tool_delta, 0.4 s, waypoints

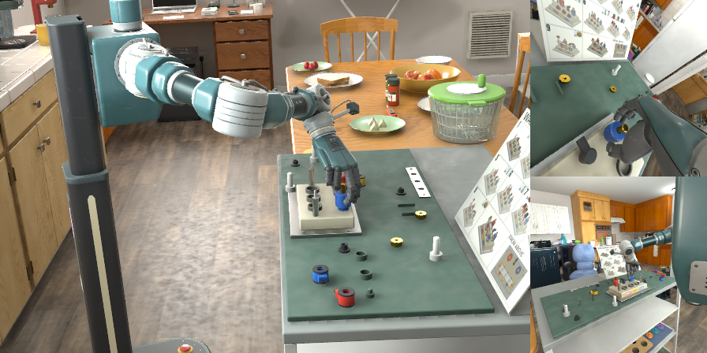R 144 660 1554, 0 100 0, 46 0 -89, 41, tips 15 19 124, 24 75 125, 5 75 126, -10 42 58, -22 41 53. Base. Camera 1548, -2 36 93, 100 5 0

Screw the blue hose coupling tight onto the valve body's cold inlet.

R499499500501500402501t500499500i500501500m501500500r500499506l500500504 B500500500
